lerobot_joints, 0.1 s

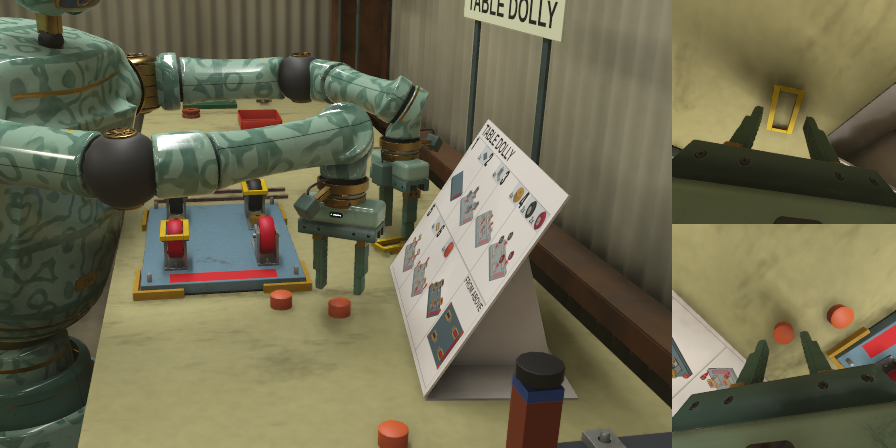R joints 105 9 -86 61 -130 114 104, 630 -54 49, -1 0 -100, -100 1 1, 45. L joints 108 33 -93 73 127 -108 -58, 635 226 44, 0 0 -100, 75 -66 0, 57. Torso joints 190. Base. Camera 961 -1035 495, -31 89 -33, 94 33 2
{"right_j1.pos": 104.8, "right_j2.pos": 8.9, "right_j3.pos": -85.9, "right_j4.pos": 60.7, "right_j5.pos": -130.3, "right_j6.pos": 114.2, "right_j7.pos": 104.4, "right_grip.pos": 41, "left_j1.pos": 108.1, "left_j2.pos": 33.1, "left_j3.pos": -93.1, "left_j4.pos": 72.6, "left_j5.pos": 127.0, "left_j6.pos": -107.7, "left_j7.pos": -57.6, "left_grip.pos": 52, "t1.pos": 189.7, "forward.pos": 0.0, "left.pos": 0.0, "turn_left.pos": 0.0}

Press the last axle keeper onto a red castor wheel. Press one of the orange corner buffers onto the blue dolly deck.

{"right_j1.pos": 104.7, "right_j2.pos": 8.9, "right_j3.pos": -85.9, "right_j4.pos": 60.8, "right_j5.pos": -130.4, "right_j6.pos": 114.1, "right_j7.pos": 104.6, "right_grip.pos": 41, "left_j1.pos": 108.0, "left_j2.pos": 33.1, "left_j3.pos": -93.1, "left_j4.pos": 72.6, "left_j5.pos": 126.9, "left_j6.pos": -107.6, "left_j7.pos": -57.6, "left_grip.pos": 52, "t1.pos": 189.8, "forward.pos": 0.0, "left.pos": 0.0, "turn_left.pos": 0.0}
